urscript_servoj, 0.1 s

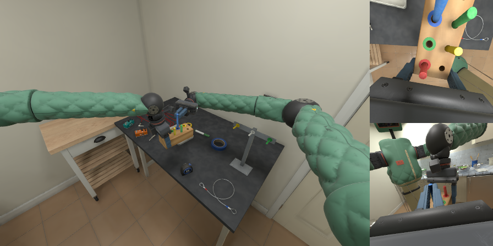R joints 83 34 -95 80 -4 101 80, 743 -72 393, -84 54 4, 55 84 1, 9. L joints 96 34 -100 116 -93 72 -161, 684 2 295, 8 -15 -98, -89 -46 0, 70. Torso joints 891. Camera 156 -14 767, 81 -12 -58, -15 -99 0
servoj([1.4528, 0.5932, -1.6600, 1.3892, -0.0693, 1.7620, 1.3878]) # right
rq_move(235) # right
servoj([1.6676, 0.5977, -1.7477, 2.0174, -1.6217, 1.2599, -2.8046]) # left
rq_move(93) # left
set_torso([0.891])

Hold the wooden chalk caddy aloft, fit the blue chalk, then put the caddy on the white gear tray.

servoj([1.4490, 0.5891, -1.6607, 1.3811, -0.0721, 1.7658, 1.3843]) # right
rq_move(255) # right
servoj([1.6669, 0.6009, -1.7454, 2.0201, -1.6243, 1.2545, -2.8043]) # left
rq_move(125) # left
